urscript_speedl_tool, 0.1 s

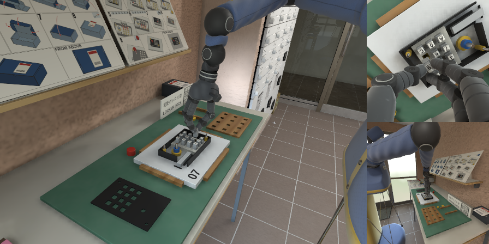R 71 421 783, -14 99 -4, -89 -14 -43, 1, tips 0 -13 177, 15 13 179, -15 7 178. Base. Camera 522, 3 46 89, 100 -6 0

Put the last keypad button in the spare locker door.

speedl(in_tool([0.002, -0.003, 0.019, -0.02, -0.01, 0.00]), a=5)
rq_move(255)
set_thumb([0.000, 0.000, 0.000])
set_index([0.000, 0.000, 0.000])
set_middle([0.000, 0.000, 0.000])
set_base([0.000, 0.000, 0.00])
